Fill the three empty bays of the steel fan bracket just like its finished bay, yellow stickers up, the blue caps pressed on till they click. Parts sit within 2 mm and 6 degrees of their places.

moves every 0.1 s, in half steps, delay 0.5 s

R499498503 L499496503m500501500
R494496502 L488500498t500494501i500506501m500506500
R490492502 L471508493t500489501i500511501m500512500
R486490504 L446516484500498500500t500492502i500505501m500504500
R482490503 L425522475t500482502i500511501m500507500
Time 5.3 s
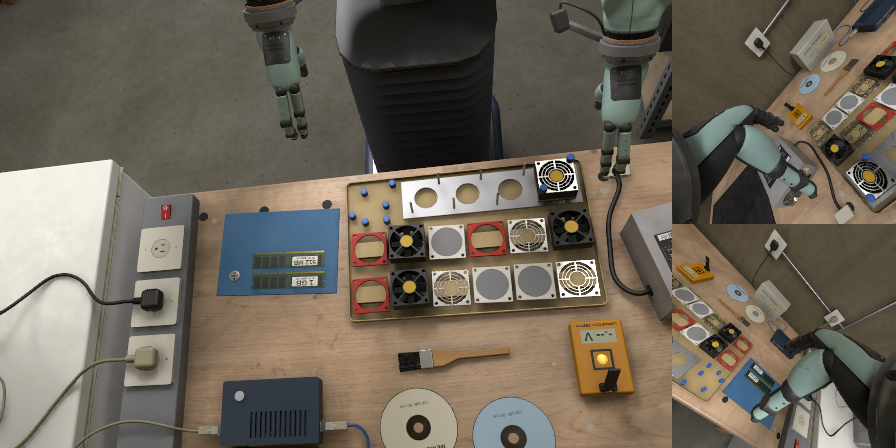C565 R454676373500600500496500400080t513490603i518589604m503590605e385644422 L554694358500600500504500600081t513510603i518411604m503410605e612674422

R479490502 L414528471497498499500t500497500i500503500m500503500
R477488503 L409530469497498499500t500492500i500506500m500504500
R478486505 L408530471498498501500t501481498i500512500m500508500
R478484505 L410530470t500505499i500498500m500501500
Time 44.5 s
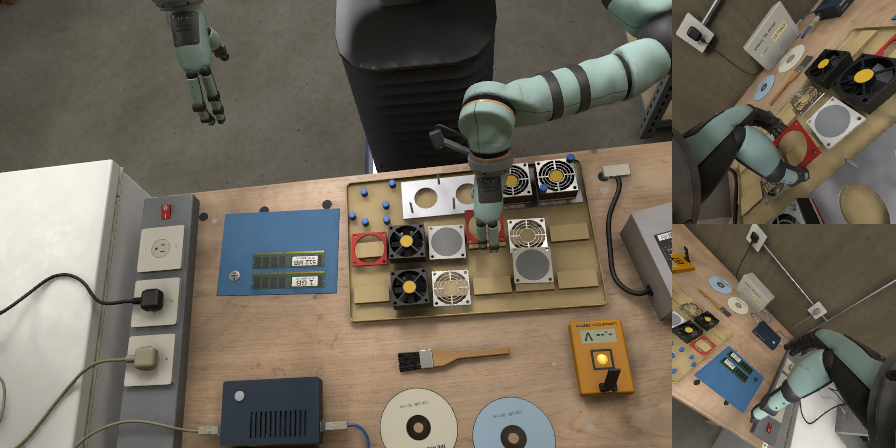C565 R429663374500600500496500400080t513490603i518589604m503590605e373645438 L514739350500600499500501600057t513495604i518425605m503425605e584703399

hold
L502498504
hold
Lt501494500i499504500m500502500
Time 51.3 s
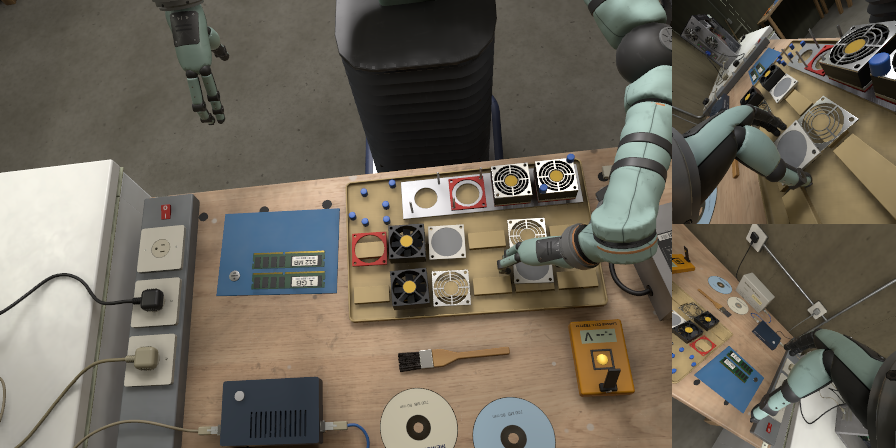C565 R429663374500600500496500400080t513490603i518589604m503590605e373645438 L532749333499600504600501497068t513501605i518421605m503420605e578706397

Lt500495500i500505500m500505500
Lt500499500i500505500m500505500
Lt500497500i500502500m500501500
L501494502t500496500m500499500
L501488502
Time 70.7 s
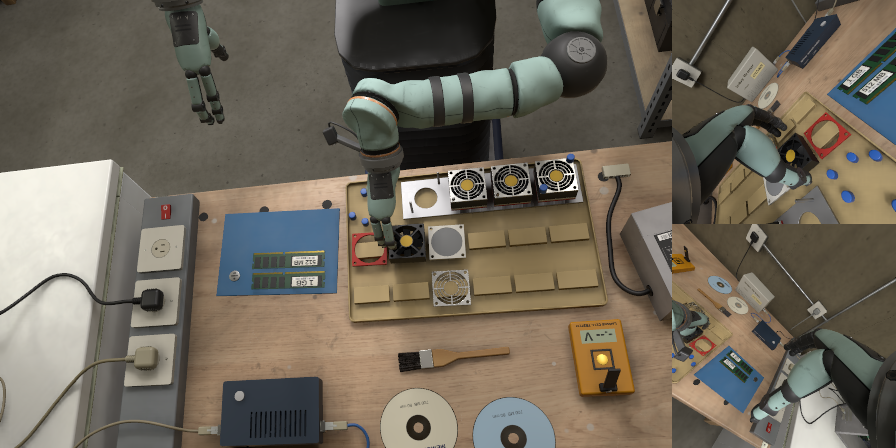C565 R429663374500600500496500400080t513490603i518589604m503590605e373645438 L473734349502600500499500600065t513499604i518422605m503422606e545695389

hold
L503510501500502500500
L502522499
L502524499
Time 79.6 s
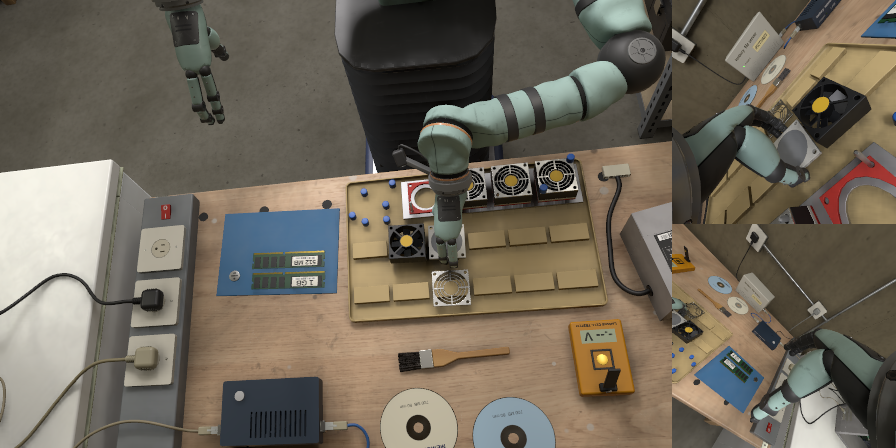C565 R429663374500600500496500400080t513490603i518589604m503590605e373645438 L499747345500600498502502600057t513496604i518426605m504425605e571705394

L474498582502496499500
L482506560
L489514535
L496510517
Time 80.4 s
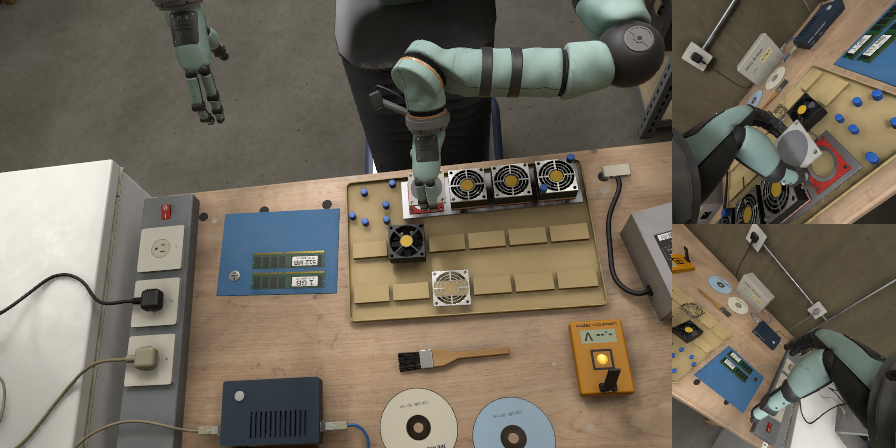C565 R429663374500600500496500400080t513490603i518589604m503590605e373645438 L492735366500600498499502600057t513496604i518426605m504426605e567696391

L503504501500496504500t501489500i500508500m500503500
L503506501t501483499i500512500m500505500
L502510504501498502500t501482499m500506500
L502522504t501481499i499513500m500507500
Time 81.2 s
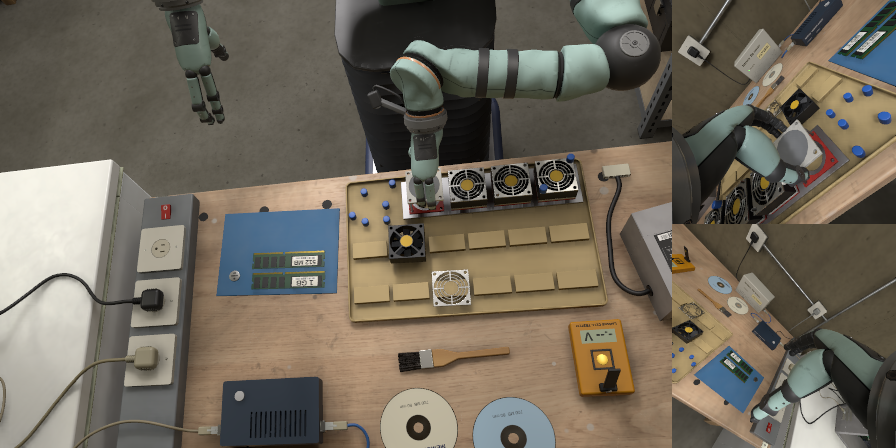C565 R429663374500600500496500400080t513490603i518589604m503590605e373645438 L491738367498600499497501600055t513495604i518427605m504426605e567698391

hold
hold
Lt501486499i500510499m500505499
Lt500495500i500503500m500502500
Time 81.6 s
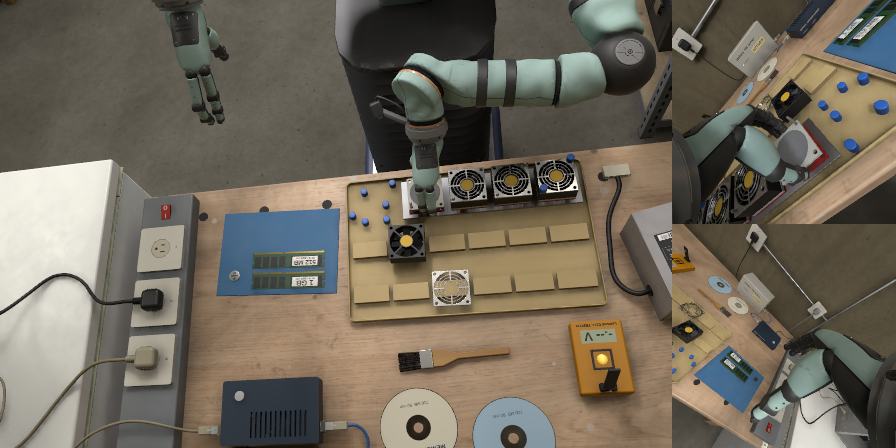C565 R429663374500600500496500400080t513490603i518589604m503590605e373645438 L491746367498600499497501600055t513495605i517428605m504427605e567703393

Lt500501500i500499500m500499500
Lt500501500i500499500m500499500
Lt500502500i500498500m500498500
L503496501t500502500i500498500m500498500
Lt500503500i500497500m500497500
Lm500498500
hold
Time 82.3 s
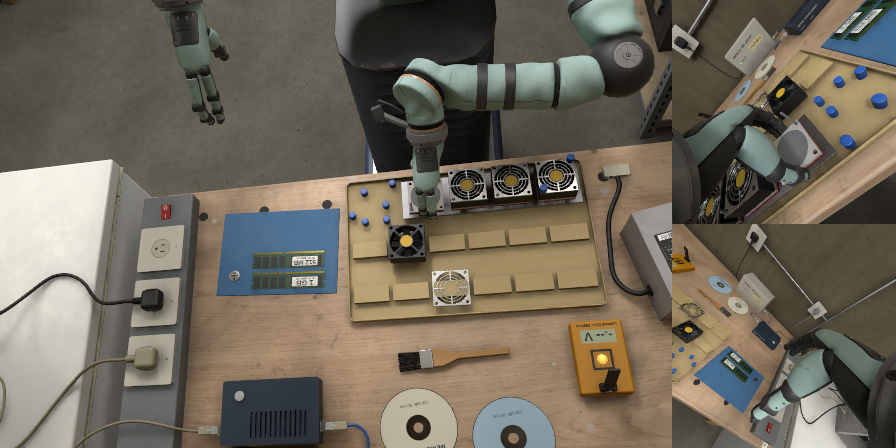C565 R429663374500600500496500400080t513490603i518589604m503590605e373645438 L491748367498600499497501600058t512496604i518426605m504425605e567705393

hold
L501492502
L501472502
L498450496
L488436470500502500500
L477434445499504498500
L468460422499506498500
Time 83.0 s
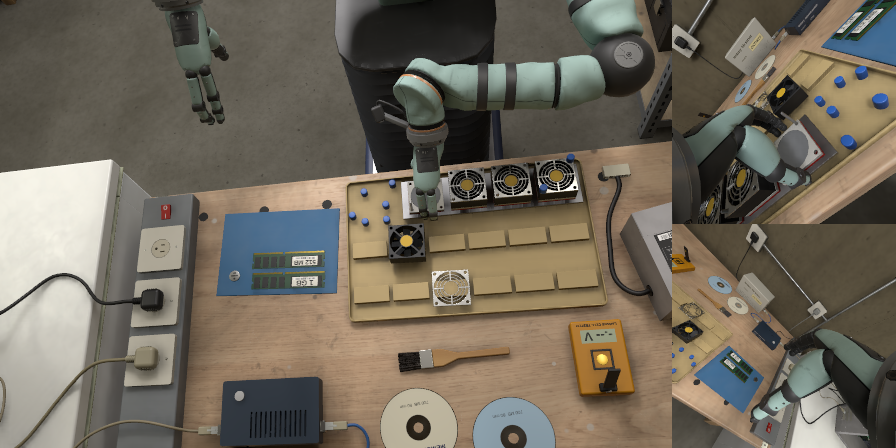C565 R429663374500600500496500400080t513490603i518589604m503590605e373645438 L491748367498600499497501600064t512499604i518422605m503422605e567705393

L466494412499506498500
L475522435
L487532464
L496520486
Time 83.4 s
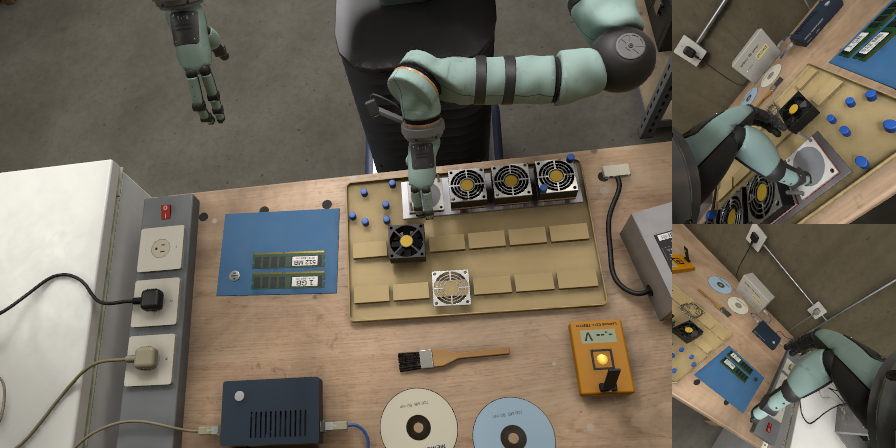C565 R429663374500600500496500400080t513490603i518589604m503590605e373645438 L489737362498600499498501600064t512499604i518422605m503422605e565699391

L502506499
hold
hold
L501508502497500499500
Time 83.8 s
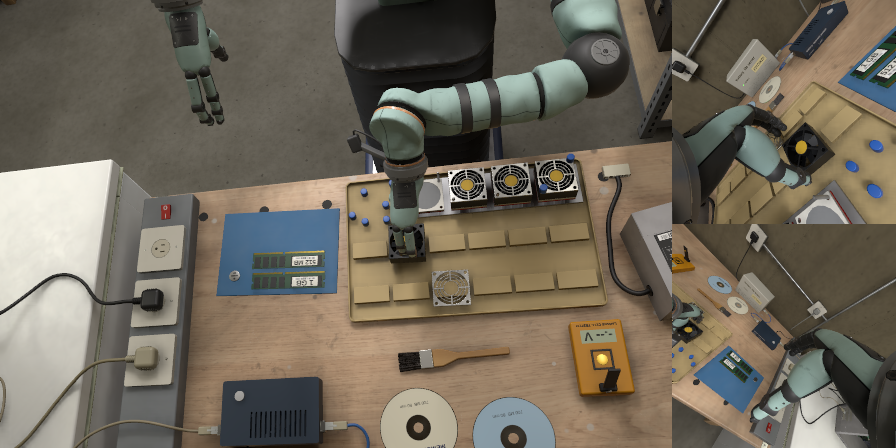C565 R429663374500600500496500400080t513490603i518589604m503590605e373645438 L483738347500600500501500600064t512499604i518422605m503422605e556698390

L503518501
L503522501
L503520501
L502510504
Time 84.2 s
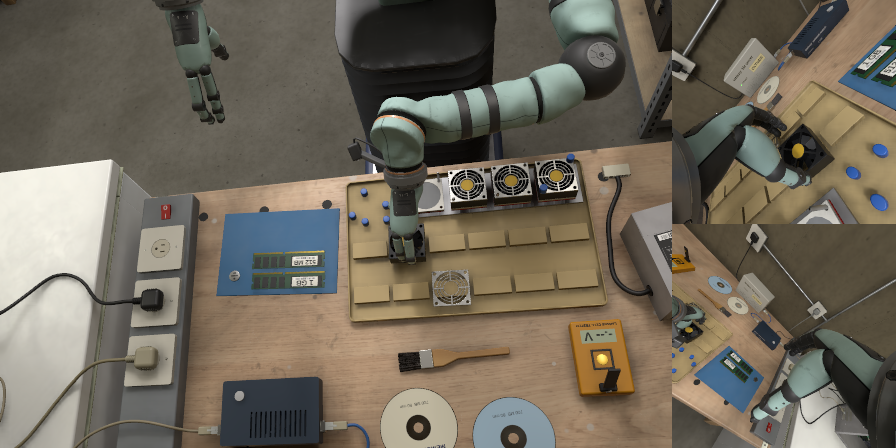C565 R429663374500600500496500400080t513490603i518589604m503590605e373645438 L482740346500600499501501600064t512499604i518422605m503422605e555700390

L502502504
hold
hold
Lt500497500i500504500m500503500
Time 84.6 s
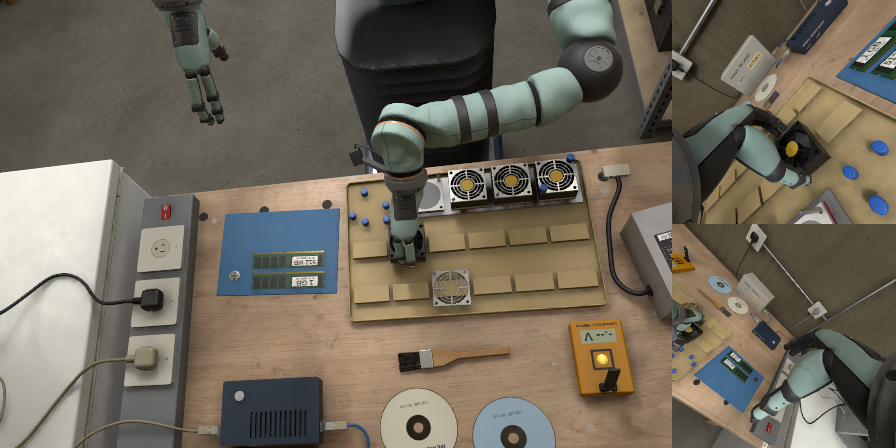C565 R429663374500600500496500400080t513490603i518589604m503590605e373645438 L482744345500600498501502600064t512499604i518422605m503422605e555702391

Lt500495500i500506500m500505500
Li500506500m500505500
Lt500495500i500504500m500505500
Lt500495500i500504500m500501499
Lt501485499i500510500m500504499
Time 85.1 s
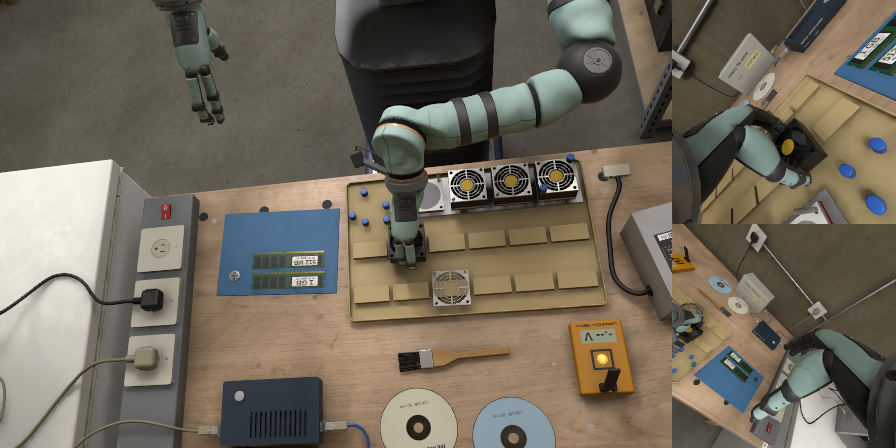C565 R429663374500600500496500400080t513490603i518589604m503590605e373645438 L482745345500600498501502600064t512499604i518422605m503422605e555703391

Lt501475498i500516499m500507499
Lt502474497i500517499m500508499
L503492501t502473496i499518498m500510499
L503474503
L504452509
L512436530
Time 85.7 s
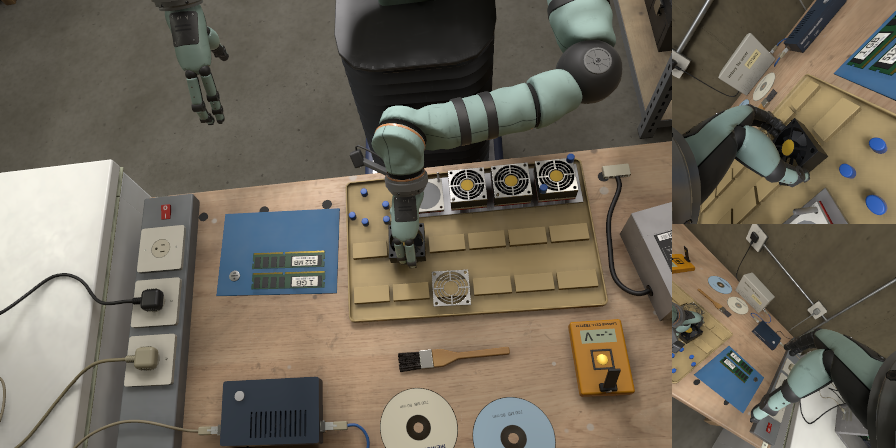C565 R429663374500600500496500400080t513490603i518589604m503590605e373645438 L482745345500600498501502600056t513495604i518427605m504427605e555703391

L522432554500498500500t501475496i500518498m500509499
L532452578500496500500t501476497i500517498
L537482589502496499500t501478497i500516498m500508499
L531504574t501479498i500515499
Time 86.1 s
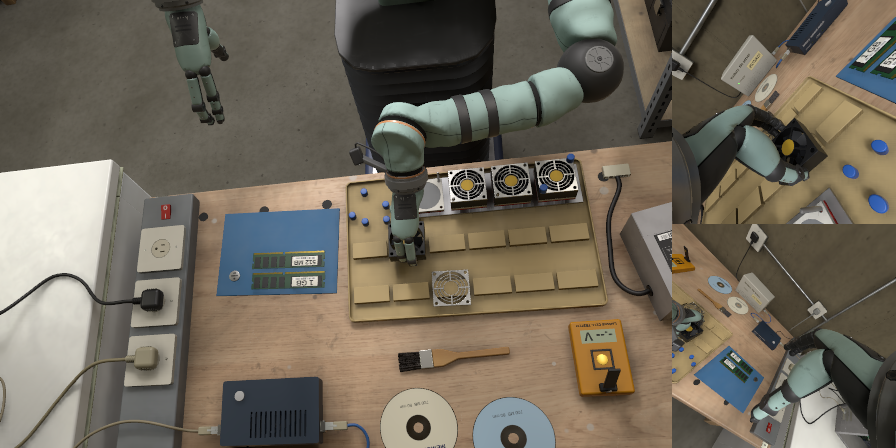C565 R429663374500600500496500400080t513490603i518589604m503590605e373645438 L482742346500600498501502600054t513494605i517428605m503427605e555702391

L521512550t501480498i500514499m500507499
L511508526t501481498i500513499m500506499
L506502508
hold
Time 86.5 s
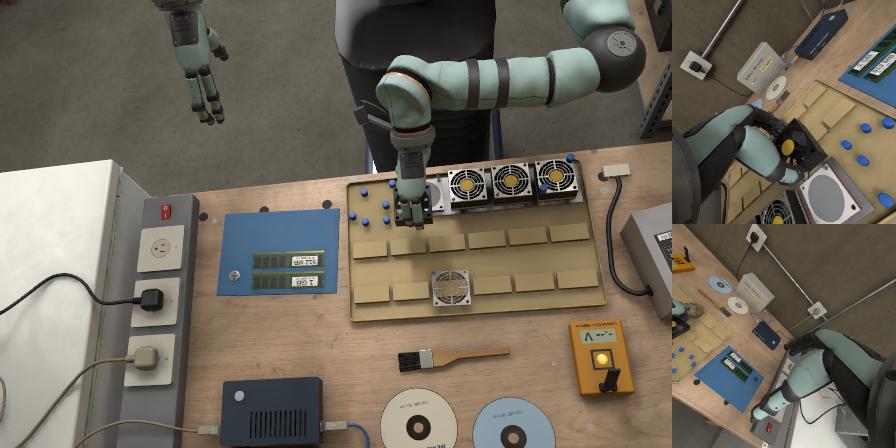C565 R429663374500600500496500400080t513490603i518589604m503590605e373645438 L488731359500600497500503600054t513495604i518428605m503427605e561696390

hold
L501500502500498500500
L503502501499498503500
L503506501
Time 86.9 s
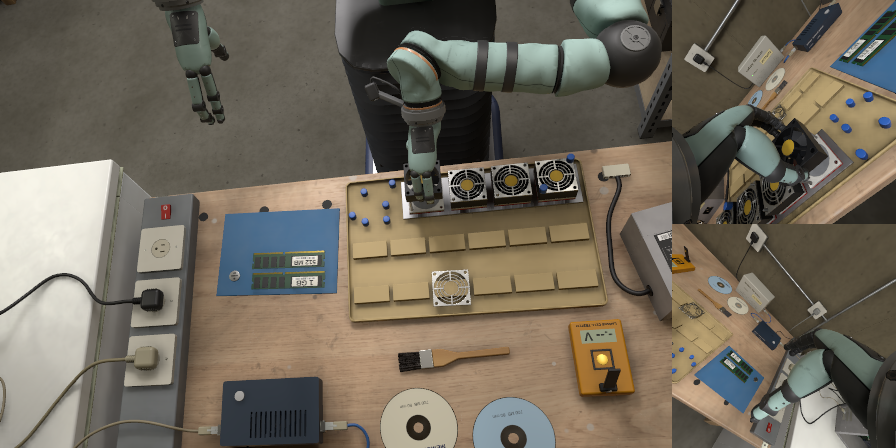C565 R429663374500600500496500400080t513490603i518589604m503590605e373645438 L491733368500600498499502600055t513495604i518428605m503427605e566695391

L503510501
L501518502
L502528504
L502532504
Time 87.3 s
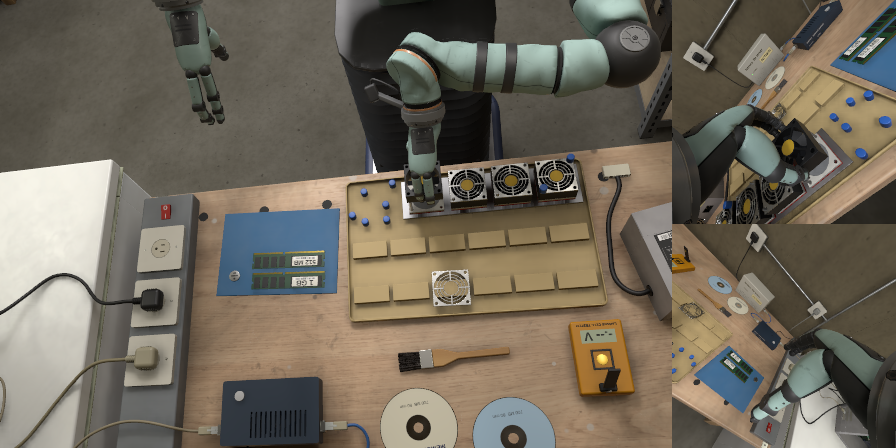C565 R429663374500600500496500400080t513490603i518589604m503590605e373645438 L491734367500600498498502600055t513495604i518428605m503427605e566695391

L501530502
L502518504
hold
hold
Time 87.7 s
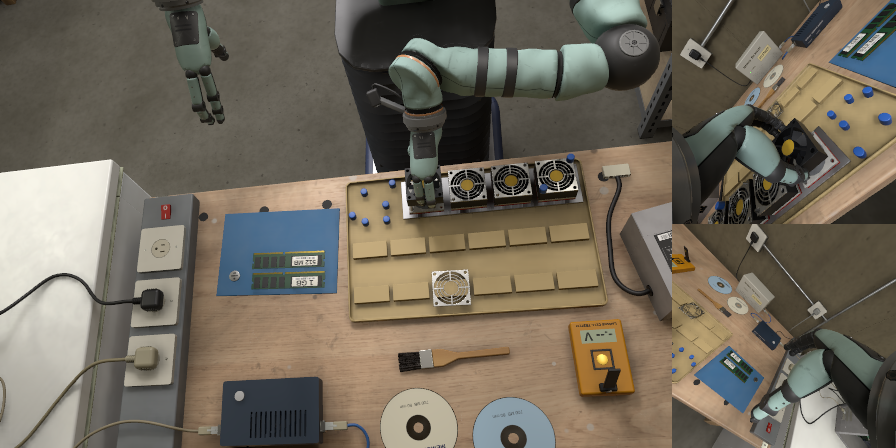C565 R429663374500600500496500400080t513490603i518589604m503590605e373645438 L491738367499600498498502600055t513495604i518428605m503427605e566698391

hold
Lt500490500i500507500m500503500
Lt500501500i500501500m500501500
Li500499500m500499500
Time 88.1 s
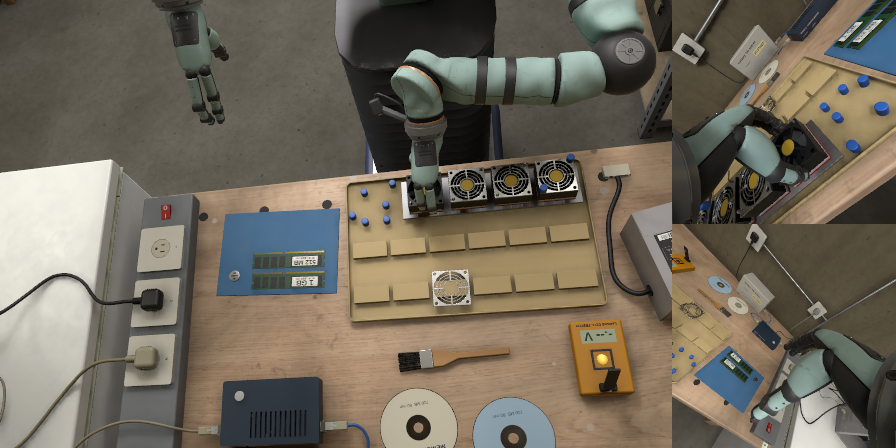C565 R429663374500600500496500400080t513490603i518589604m503590605e373645438 L491743367499600498498502600055t513495604i518428605m503427605e566702392

L502490504t500501500i500498500m500498500
L502474504t500502500i500498500m500498500
L503460497t500503500i500498500m500497500
L509462464t500504500i500497500m500497500
L515472431t500502500m500498500
L520484412500502500500
L521492405500502500500t500499500
L520496403
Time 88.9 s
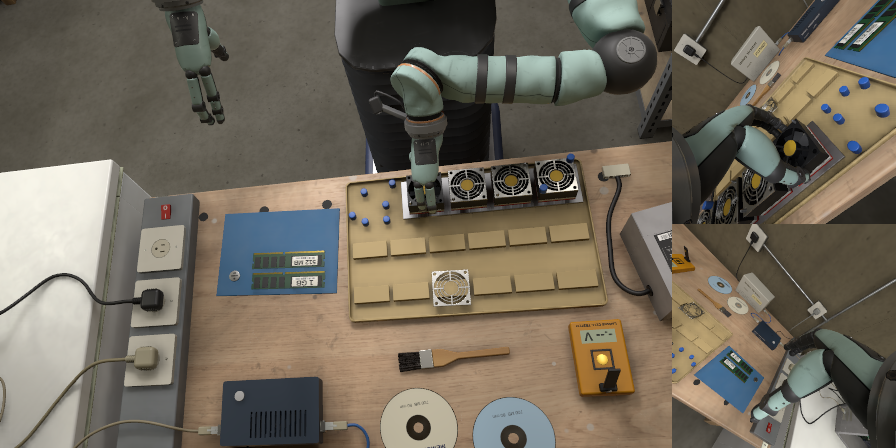C565 R429663374500600500496500400080t513490603i518589604m503590605e373645438 L491741367499600498498502600060t513497604i518425605m503425605e566701392

L518498404
L518506408498502501500
L516516420
L513528453
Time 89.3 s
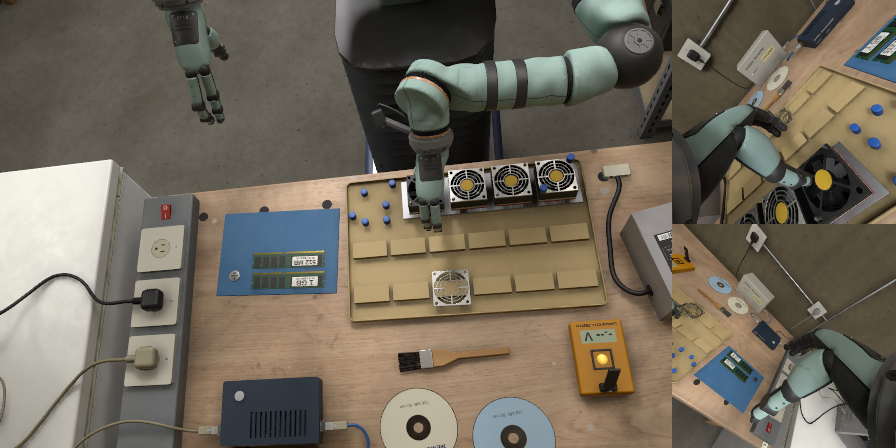C565 R429663374500600500496500400080t513490603i518589604m503590605e373645438 L494735354500600499499501600065t512500604i518422605m503422605e568698392

L507536486497500499500
L503524501
hold
hold
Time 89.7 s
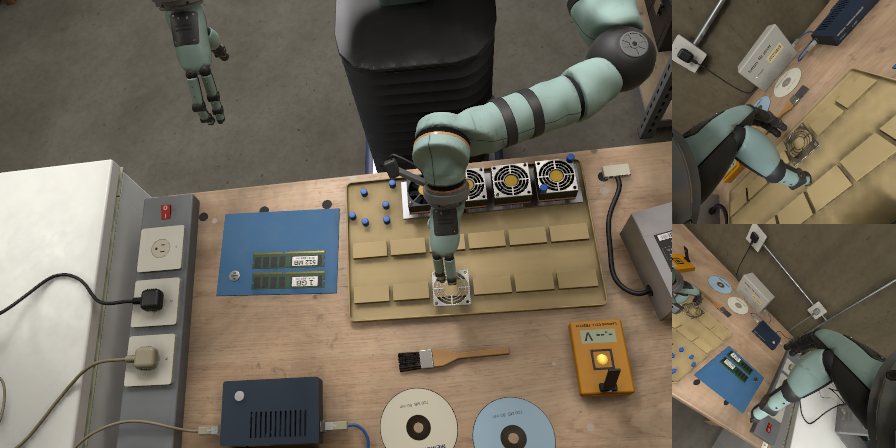C565 R429663374500600500496500400080t513490603i518589604m503590605e373645438 L498736332500600500500500600064t512499604i518422605m503422605e564698391

hold
L502508499
L502518499
L503522501
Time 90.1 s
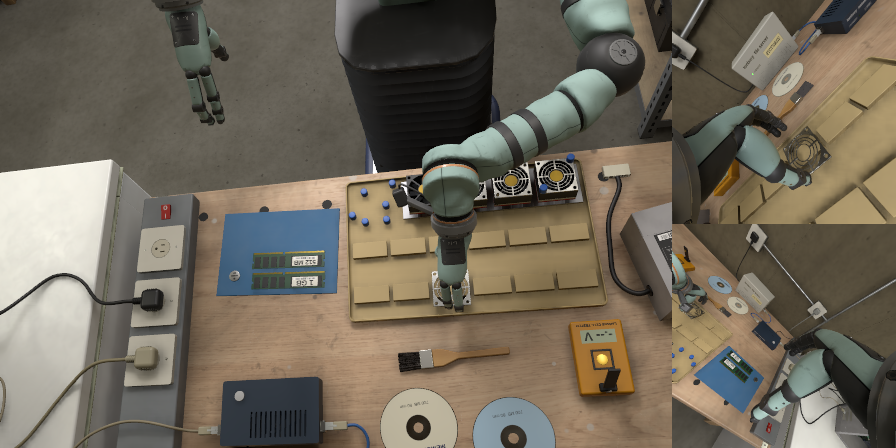C565 R429663374500600500496500400080t513490603i518589604m503590605e373645438 L499743326500600499500501600064t512499604i518422605m503422605e562701391

L501520502
L502512504
L503504503
L503502507
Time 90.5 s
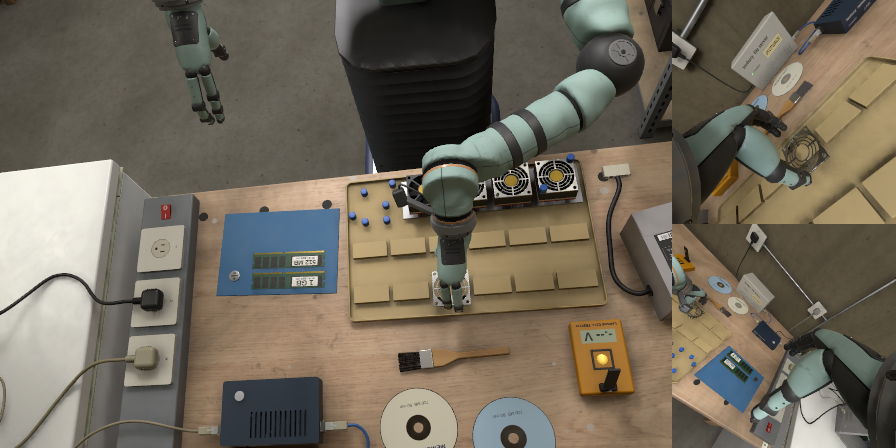C565 R429663374500600500496500400080t513490603i518589604m503590605e373645438 L499744326500600499500501600064t512499604i518422605m503422605e562702391

L501502513
L501502508
L503502501
hold
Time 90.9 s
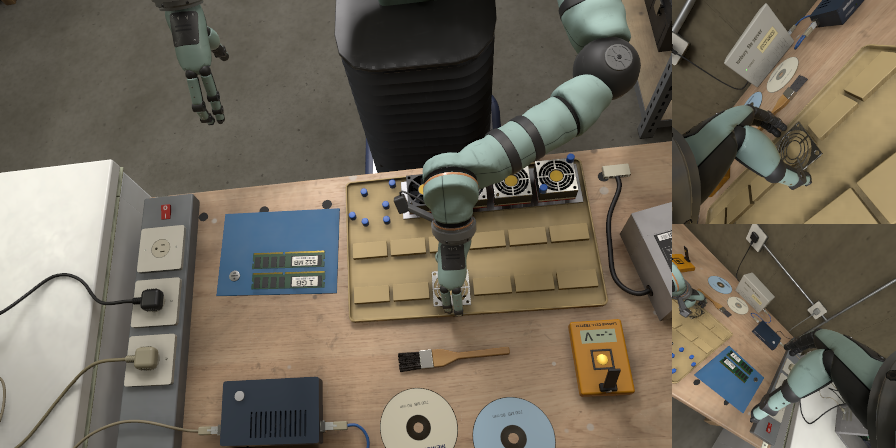C565 R429663374500600500496500400080t513490603i518589604m503590605e373645438 L499748326500600499500501600064t512499604i518422605m503422605e562704392

L501498502
hold
hold
Lt500496500i500503500m500503500
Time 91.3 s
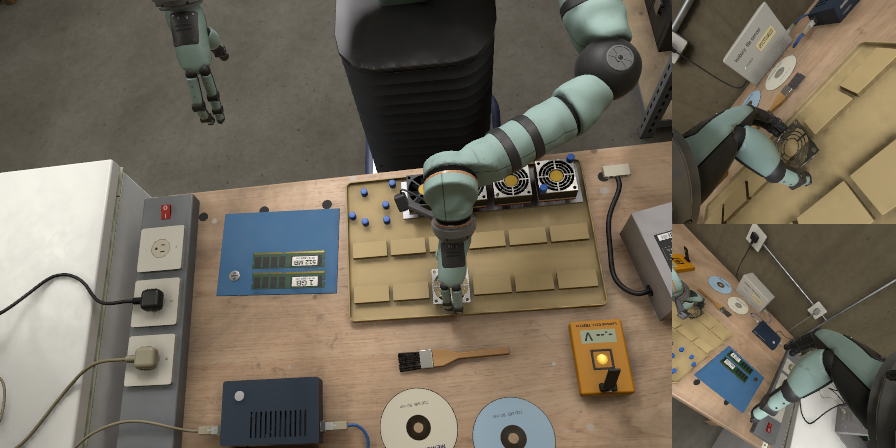C565 R429663374500600500496500400080t513490603i518589604m503590605e373645438 L499750327500600499500501600064t512499604i518422605m503422605e562705392

Lt500494500i500506500m500505500
Lt500494500m500505500
Lt500495500i500505500m500505500
Li500502500m500501500
hold
L502494504m500499500
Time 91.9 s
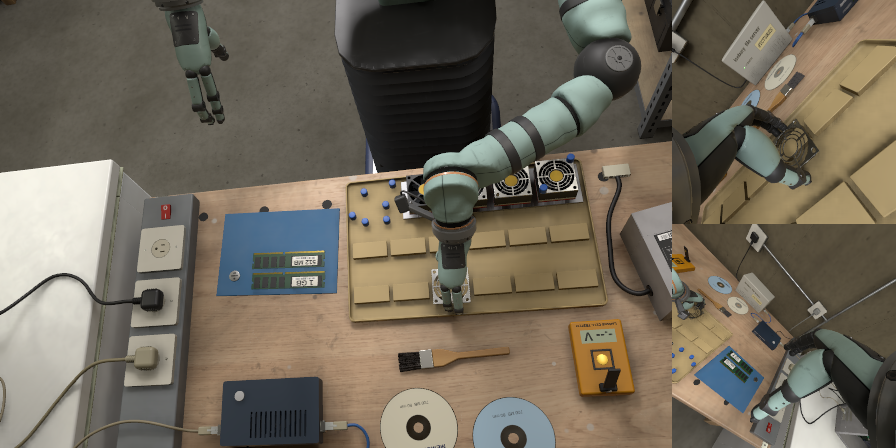C565 R429663374500600500496500400080t513490603i518589604m503590605e373645438 L499750327500600499500501600061t513498604i518424605m503424605e562705392

L502478504t500495500i500503500m500501500
L500460506
L497444525
L494438548
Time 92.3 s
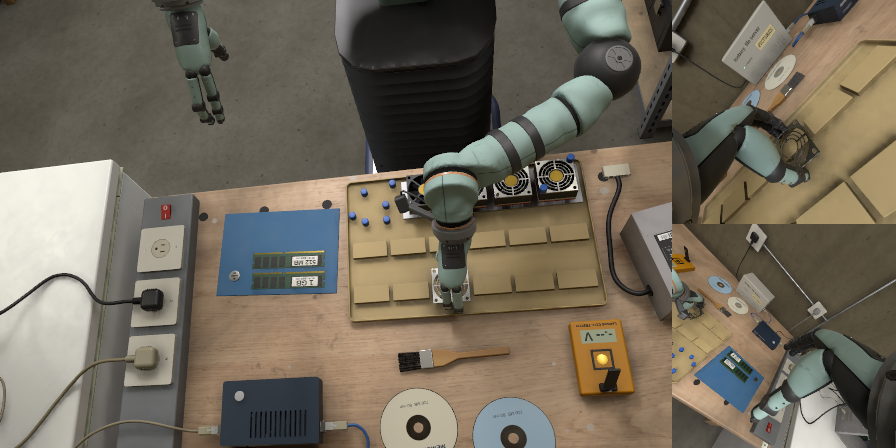C565 R429663374500600500496500400080t513490603i518589604m503590605e373645438 L499750327500600499500501600056t513495604i518427605m503427605e562705392

L490454569e519480499
L484476587e515488500
L485490593t501496500i499504500m500502500
L485496595
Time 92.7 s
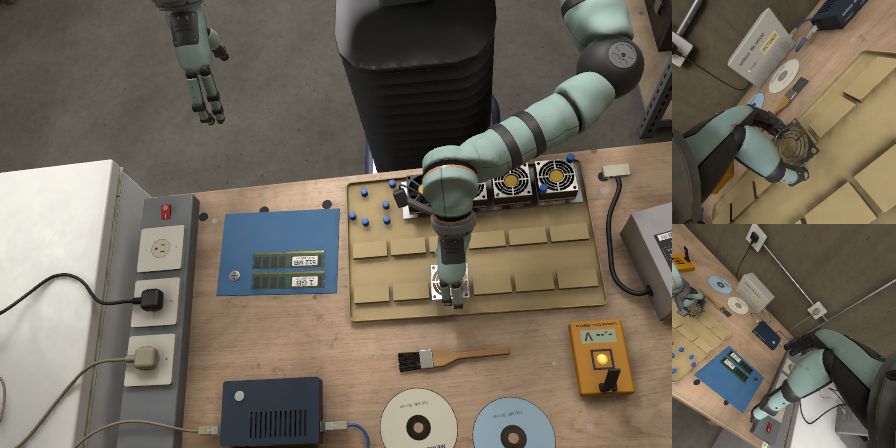C565 R429663374500600500496500400080t513490603i518589604m503590605e373645438 L499744328500600499500501600055t512494604i518427605m503427605e563703392

L485498593502498499500i500504500
L485500589
L488504570t500496500
L492506549
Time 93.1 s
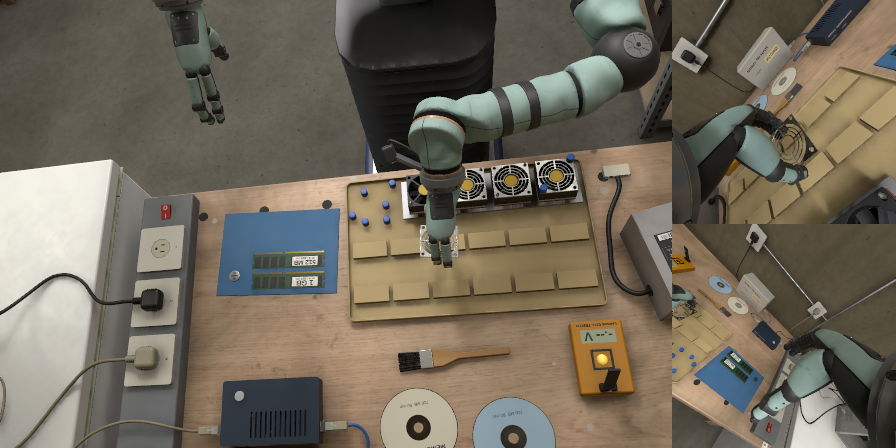C565 R429663374500600500496500400080t513490603i518589604m503590605e373645438 L496736344500600498500502600052t512493604i518428605m503428605e567700392

L496502526t500497500i500502500
L499500509
L502498504
Lt500498500
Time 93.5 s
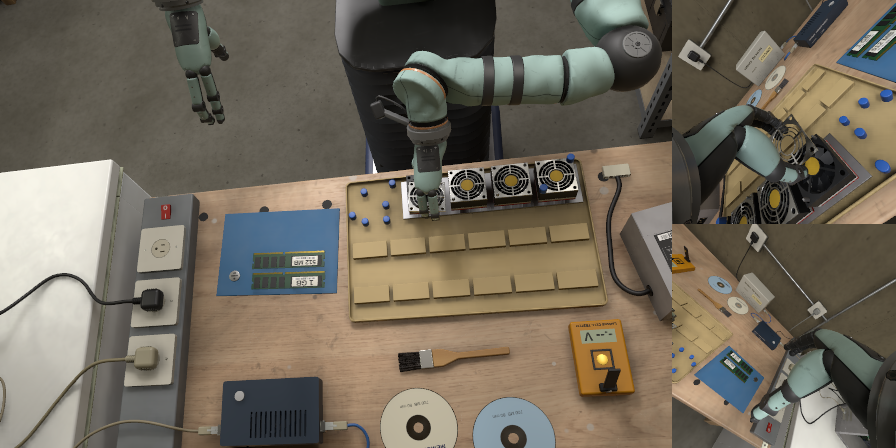C565 R429663374500600500496500400080t513490603i518589604m503590605e373645438 L492737363500600498499502600051t513493604i518429605m503429605e567699392

L501494502i500501500
L498482496
L496470486
L486470460500496500500t500497500i499502500
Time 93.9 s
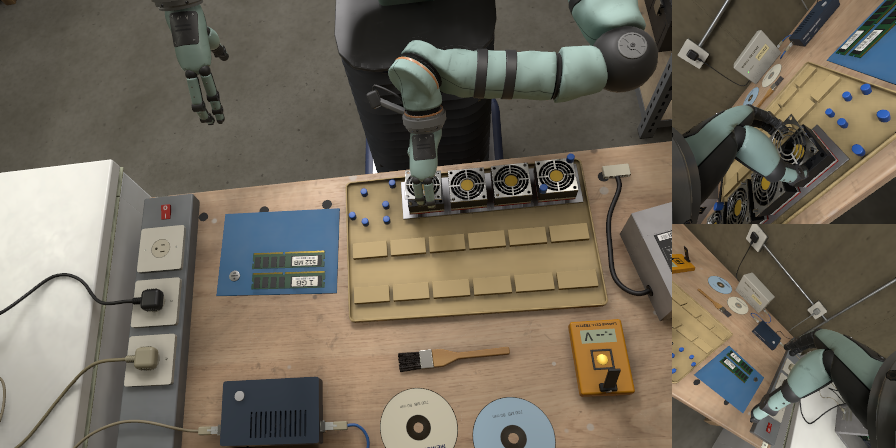C565 R429663374500600500496500400080t513490603i518589604m503590605e373645438 L491738367500600499499501600051t513493604i518429605m503429605e566699391

L474478437501494502500i499503500
L469496426499492503500
L470520428498492501500
L481546449
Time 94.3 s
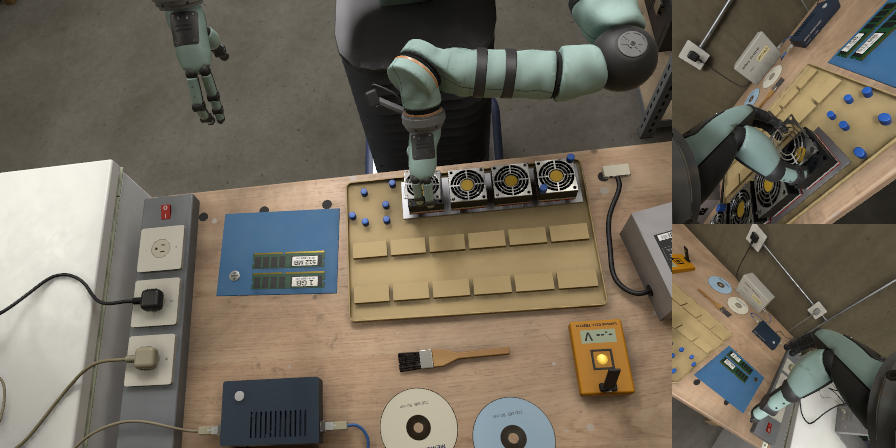C565 R429663374500600500496500400080t513490603i518589604m503590605e373645438 L491736366500600499499501600051t513493604i518429605m503429605e566698391

L490566472i500502501
L497560488
L502544499
L503530503t500496500
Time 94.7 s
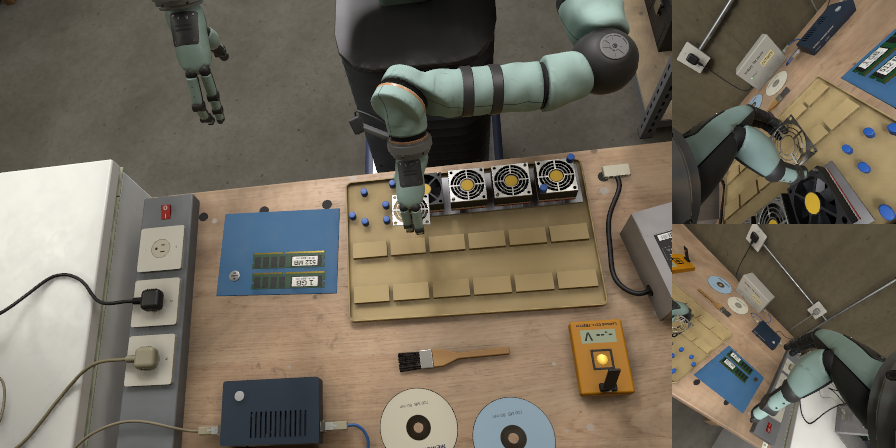C565 R429663374500600500496500400080t513490603i518589604m503590605e373645438 L485734352500600500494500600051t512493604i517429605m503429605e559696390

L502518504i500504500
L501508502
hold
Li500503500
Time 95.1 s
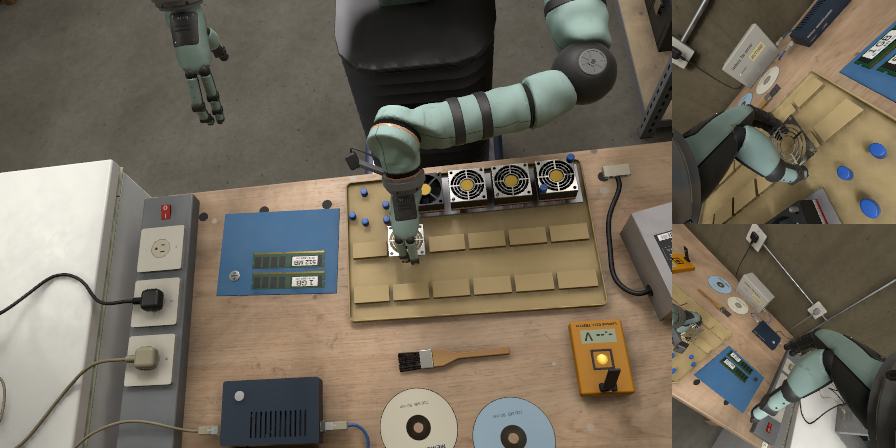C565 R429663374500600500496500400080t513490603i518589604m503590605e373645438 L483746346500600499493501600051t512493604i517428606m503429605e553703391

L503496503
Lt500497500i500502500
Lt500499500i500501500
Lt500501500i500499500m500499500
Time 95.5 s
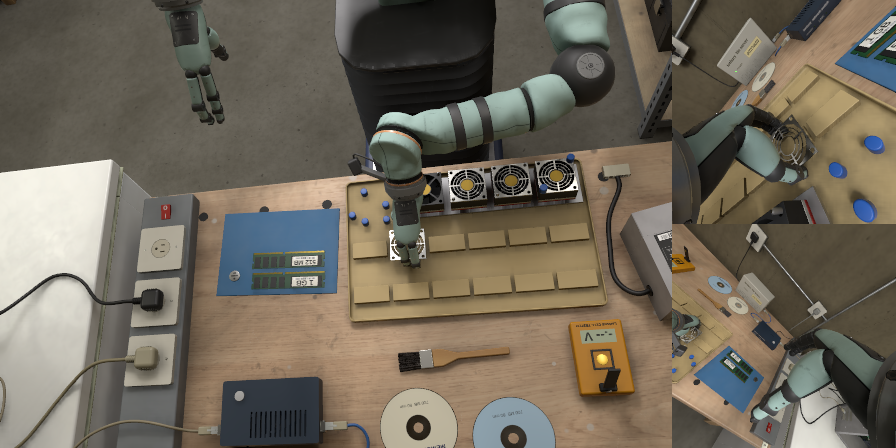C565 R429663374500600500496500400080t513490603i518589604m503590605e373645438 L483750346500600499493501600051t512493604i517429606m503429605e553706392

Lt500501500i500499500m500498500
Lt500502500i500498500m500497500
Lt500503500i500497500m500497500
Lt500506500i500494500m500494500
Lt500506500i500493500m500493500
Li500496500m500495500
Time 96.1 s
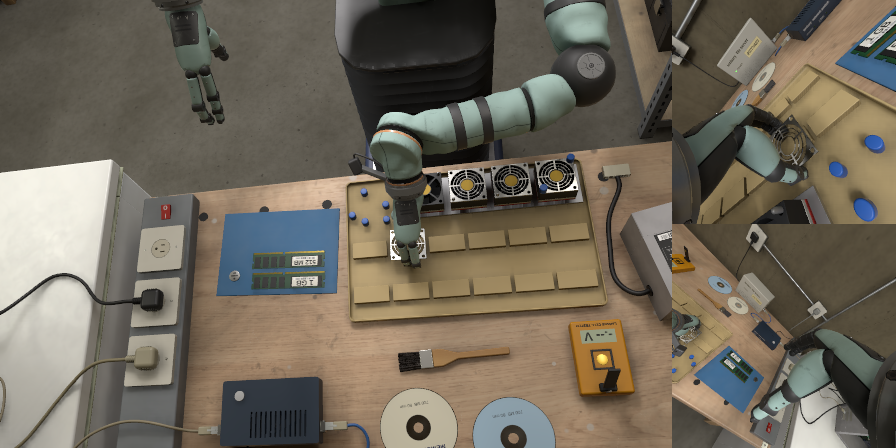C565 R429663374500600500496500400080t513490603i518589604m503590605e373645438 L483750346500600499493501600053t512494604i518428605m503429605e554706392

Lt501502500
hold
L501496502
L501494502
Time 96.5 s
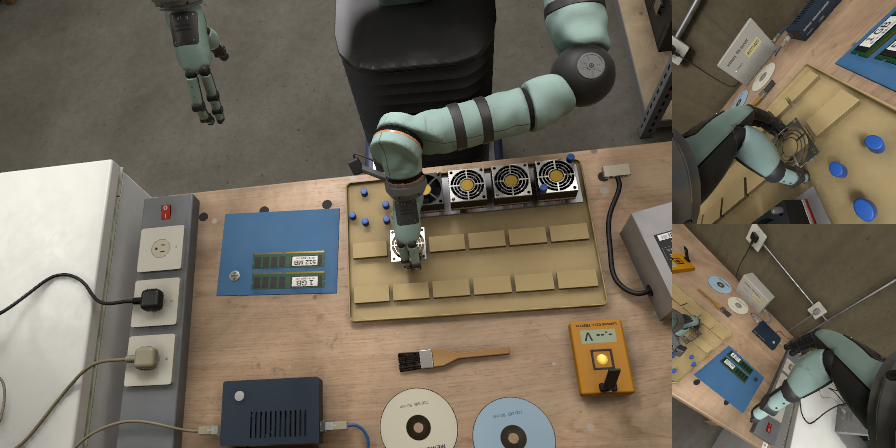C565 R429663374500600500496500400080t513490603i518589604m503590605e373645438 L483750346500600499493501600062t512498604i518423606m503424605e554706392

hold
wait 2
L503496501500504500500
L503496501500508500500
L501496502500506500500
